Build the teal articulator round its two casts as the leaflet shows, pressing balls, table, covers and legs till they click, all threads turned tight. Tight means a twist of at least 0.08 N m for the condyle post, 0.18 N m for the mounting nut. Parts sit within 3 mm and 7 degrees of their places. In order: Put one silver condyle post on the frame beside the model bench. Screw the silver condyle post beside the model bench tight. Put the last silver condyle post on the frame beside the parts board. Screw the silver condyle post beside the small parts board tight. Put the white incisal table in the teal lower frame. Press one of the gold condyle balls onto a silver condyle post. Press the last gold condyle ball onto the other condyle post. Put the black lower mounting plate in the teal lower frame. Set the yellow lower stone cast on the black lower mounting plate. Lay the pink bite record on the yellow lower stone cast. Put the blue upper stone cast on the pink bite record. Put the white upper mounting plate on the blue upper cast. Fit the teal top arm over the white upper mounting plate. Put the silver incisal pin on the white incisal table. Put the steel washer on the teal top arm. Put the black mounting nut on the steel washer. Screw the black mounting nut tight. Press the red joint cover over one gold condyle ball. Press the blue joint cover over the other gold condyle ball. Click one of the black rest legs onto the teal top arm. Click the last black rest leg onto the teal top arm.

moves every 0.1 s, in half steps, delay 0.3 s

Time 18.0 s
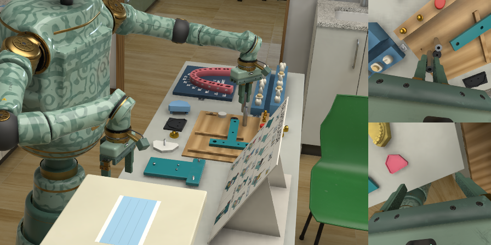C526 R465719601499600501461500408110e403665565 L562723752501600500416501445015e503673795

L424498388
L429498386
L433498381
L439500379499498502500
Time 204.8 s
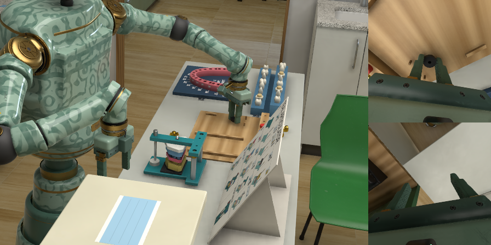C526 R464712596500600500550500586090e400675567 L556743753499600500447500585026e502671798

L448440410500466500500
L442452399499466502500
L437458395499466502500
L436464393499466502500
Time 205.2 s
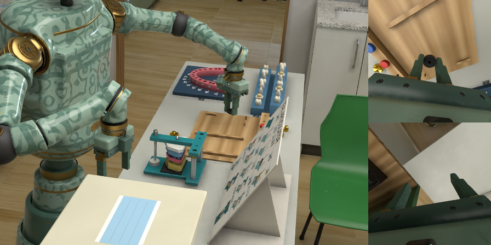C526 R464712596500600500550500586090e400675567 L550730742500600500433500575026e503667798

L436468391499466502500
L436470391499464502500
L436472391500464500500
L437476393500466500500
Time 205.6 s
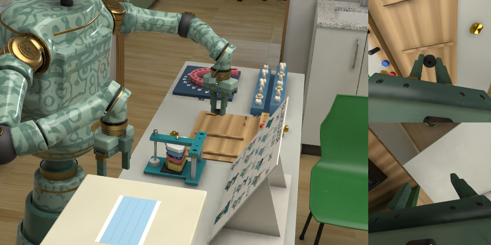C526 R464712596500600500550500586090e400675567 L537721720500600500417500555026e510665789

L437478393499466502500
L436480393497464501500
L436480393498464499500
L437480393498466499500
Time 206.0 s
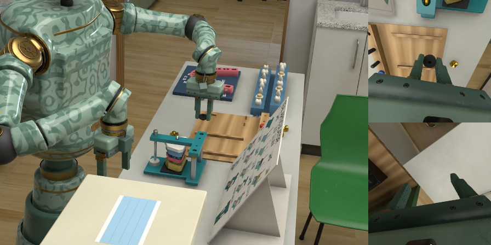C526 R464712596500600500550500586090e400675567 L523716696500600501405500532026e518662771

L442482399498468499500
L455492426497476501500
L471502453497484501500
L487502478
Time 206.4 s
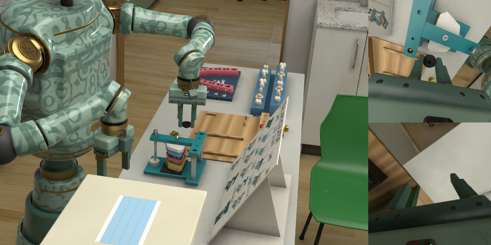C526 R464712596500600500550500586090e400675567 L509712672500600500400500506026e520656747

L496500494500498500500
hold
hold
hold
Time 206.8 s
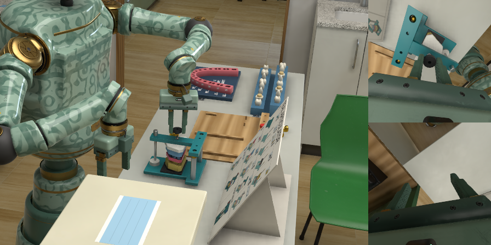C526 R464712596500600500550500586090e400675567 L504711663500600500400500496026e519654734

L501504503
L501508503
L499510502
L499508502
L499508502
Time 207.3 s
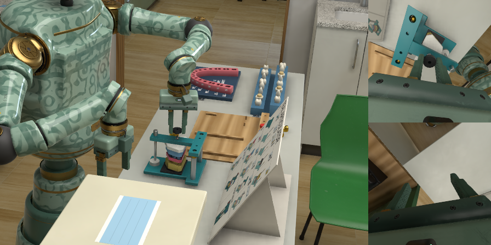C526 R464712596500600500550500586090e400675567 L504712663500600500400500496026e519654734

L499508502
L500510500
L500508500
hold
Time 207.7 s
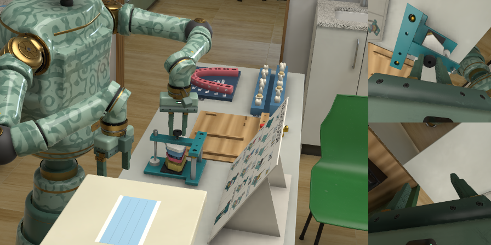C526 R464712596500600500550500586090e400675567 L504714663500600500400500496026e519655734

L500500500
hold
hold
hold
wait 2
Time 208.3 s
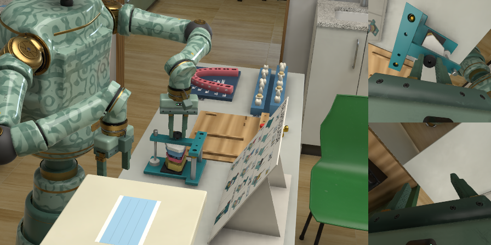C526 R464712596500600500550500586090e400675567 L504715663500600500400500496026e519656734

L499506502500546500500
L499510502500594500500
L500512500500612500500
L500512500500614500500
L500512500500616500500e492544499
L500512500501614498500e490546498
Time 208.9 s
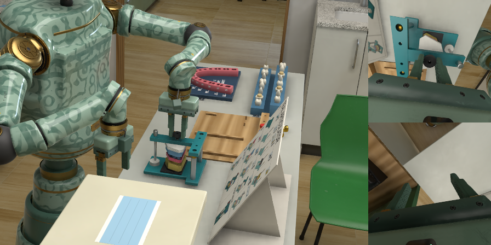C526 R463712596500600500550500586090e400675567 L504715663500600500408500539026e518659735

L500512500501616498500e490544498
L500512500500614500500e490542498
L500512500500614500500e488542498
L500512500500614500500e486542497
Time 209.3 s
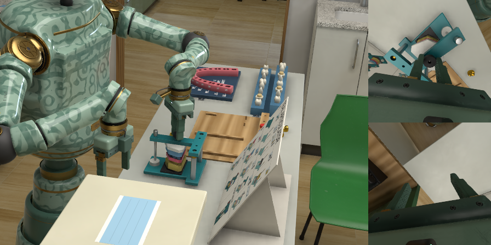C526 R463712596500600500550500586090e400675567 L504715663500600500470500595026e517666734

L500512500500616500500e484544496
L500512500500614500500e484544496
L500512500500614500500e482542496
L500512500500614500500e481542495
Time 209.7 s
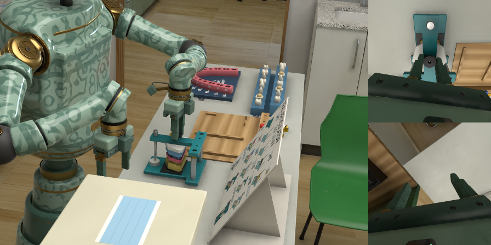C526 R463712596500600500550500586090e400675567 L504715663499600500561500580026e514675733

L500512500500616500500e486528497
L498512499500616500500e496512500
L498512499500616500500e492518499
L498512499500608500500
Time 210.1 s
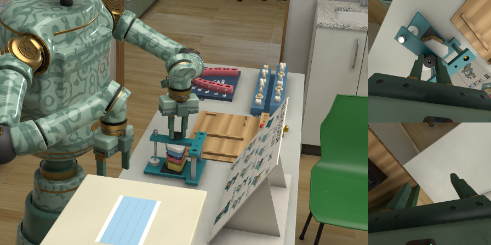C526 R463712596500600500550500586090e400675567 L504715663499600500598501517026e512680732

L500506500500566500500
L500500500500524500514
hold
hold
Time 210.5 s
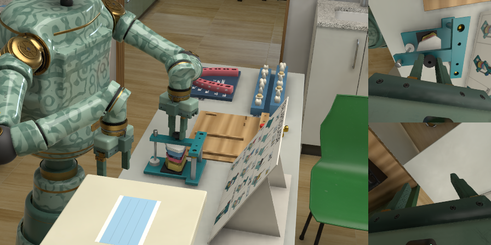C526 R464712596500600500550500586090e400675567 L504715663500600500580501440026e511683731

L497498501
hold
hold
hold
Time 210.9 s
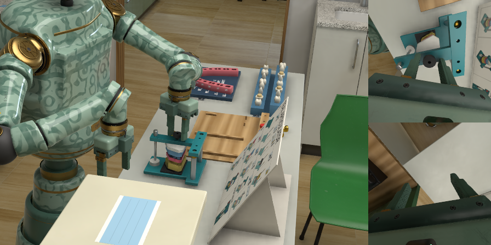C526 R464712596500600500550500586090e400675567 L504715663500600500579501438040e511683731

L500500500500452500500
L500500500500402500500
L500498500500384500500e516468508
L499498502500382500500
L499498502500384500500
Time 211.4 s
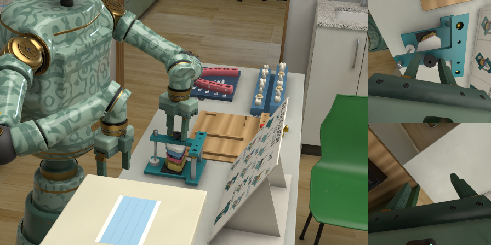C526 R464712596500600500550500586090e400675567 L504715663499600500587501450040e511682732

L500498500498382499500e512468507
L500500500500382500500
L499500502500384500500
L499498502500384500500
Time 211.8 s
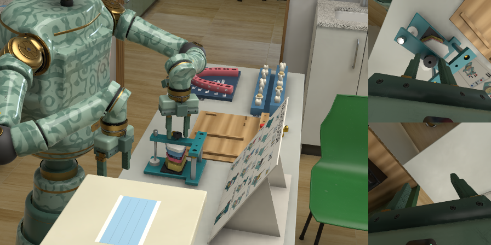C526 R464712596500600500550500586090e400675567 L504715663499600500594500535040e515674733

L499498502500384500500e506470502
L500498500500384500500
L500498500500382500500
L499500502500384500500
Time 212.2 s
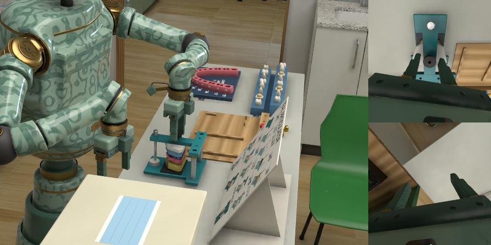C526 R464712596500600500550500586090e400675567 L504715663500600500532500595040e517666734

L497500501500382500500
L497498501500384500500
L498498499499384502500
L498498499499384502500e501472498
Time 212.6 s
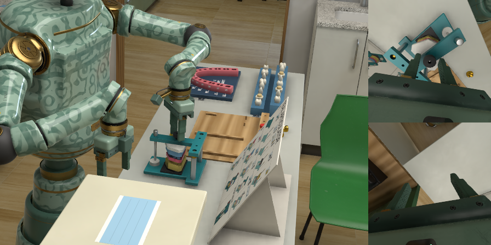C526 R464712596500600500550500586090e400675567 L504715663500600500437500578040e518656734

L499500502500382500500
L499500502500384500500
L500498500500384500500
L498498499500382500500
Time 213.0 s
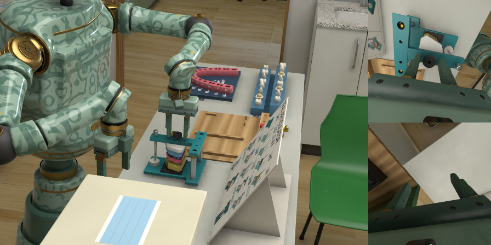C526 R464712596500600500550500586090e400675567 L504715663500600500401500512040e519651734

L498498499500382500500
L500498500500384500500
L500498500499388502500
L499498502499414502500
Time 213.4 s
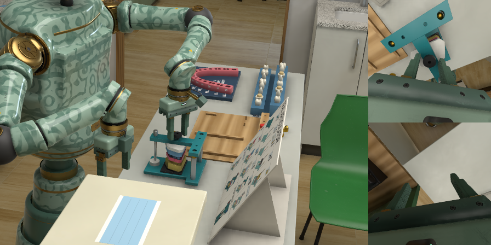C526 R464712596500600500550500586090e400675567 L504715663500600500436500423040e517641732

L499498502500442500500
L499500502500470500500
hold
hold
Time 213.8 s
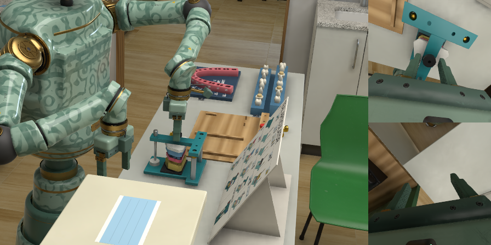C526 R464712596500600500550500586090e400675567 L504715663500600500504500400040e516634730

hold
L500500500500502500460
hold
hold
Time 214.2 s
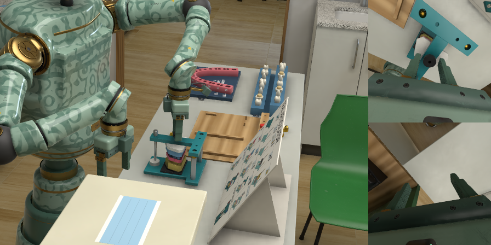C526 R464712596500600500550500586090e400675567 L504715663499600500512500401040e516634730

hold
L500500500500508500500
L500504500500546500500
L500510500500588500500
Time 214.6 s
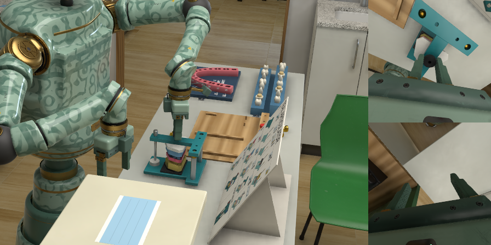C526 R464712596500600500550500586090e400675567 L504715663499600500512500401026e516634730

L500512500498608499500
L500512500498612499500
L500512500500614500500
L500512500500612500500e507548511
